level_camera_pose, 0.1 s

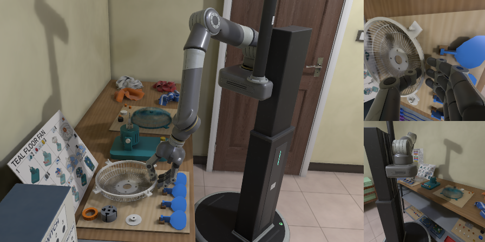R -54 743 1046, -36 93 1, 93 36 -1, 9, tips 0 -18 176, 30 14 178, 0 14 178, -30 14 178. Base. Camera 805, 2 42 91, 100 -6 0
R486686511464593501593536499009t500500500i500500500m500500500r500500500 B500500500

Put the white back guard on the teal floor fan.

R486686511464593501593536499000t500504501i500495500m500494500r500494500
